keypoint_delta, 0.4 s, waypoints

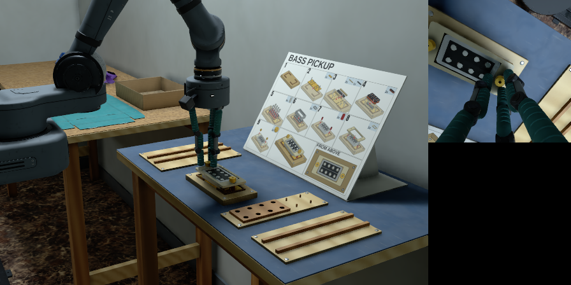R -16 439 1226, 0 100 0, -98 0 -19, 22. Base. Camera 493, 0 31 95, 100 1 0

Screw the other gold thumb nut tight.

R500499500487500511513500489 B500500500
